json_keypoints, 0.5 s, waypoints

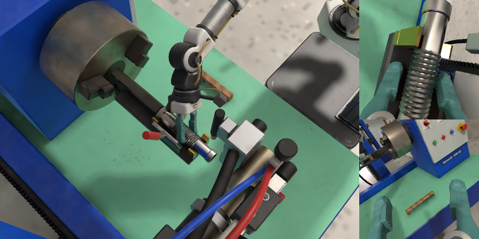R 345 -62 416, 41 91 -7, 89 -41 -18, 72. L 177 748 421, -50 50 -71, 0 82 58, 41. Camera -41 1028 1304, 27 -31 -91, -73 -68 1
{"right": {"points": [296.4, -171.3, 424.6, 304.1, -43.0, 424.4, 386.2, -80.9, 407.7]}, "left": {"points": [236.4, 687.9, 506.1, 176.6, 772.7, 438.6, 176.5, 722.8, 403.4]}}

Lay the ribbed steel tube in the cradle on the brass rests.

{"right": {"points": [296.0, -171.0, 425.3, 303.6, -42.7, 425.2, 385.8, -80.6, 408.5]}, "left": {"points": [235.4, 678.1, 521.6, 176.5, 762.6, 453.2, 176.3, 713.8, 419.1]}}
